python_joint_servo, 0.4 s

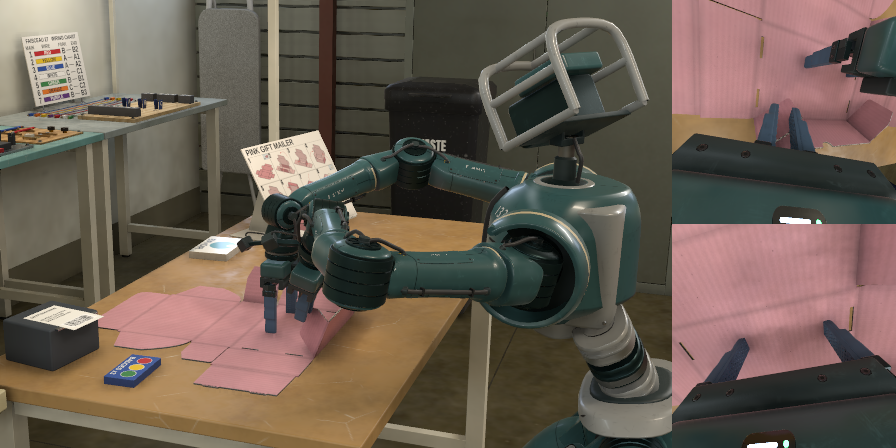R joints 104 -1 -116 59 -64 75 -129, 539 23 15, 1 0 -100, 5 -100 0, 105. L joints 104 55 -98 121 90 -66 68, 445 143 81, 31 -31 -90, -4 -95 31, 17. Torso joints 246. Base. Camera -152 1648 660, 33 -91 -25, -94 -34 1
right.servo_j([1.817, -0.026, -2.032, 1.032, -1.111, 1.314, -2.254])
right.gripper.move(0.105)
left.servo_j([1.823, 0.956, -1.704, 2.106, 1.569, -1.144, 1.181])
left.gripper.move(0.017)
torso.move(0.246)
base.move(0.000, 0.000, 0.000)

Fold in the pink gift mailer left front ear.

right.servo_j([1.794, -0.023, -2.040, 1.030, -1.119, 1.290, -2.262])
left.servo_j([1.812, 0.949, -1.696, 2.102, 1.581, -1.129, 1.181])
torso.move(0.245)
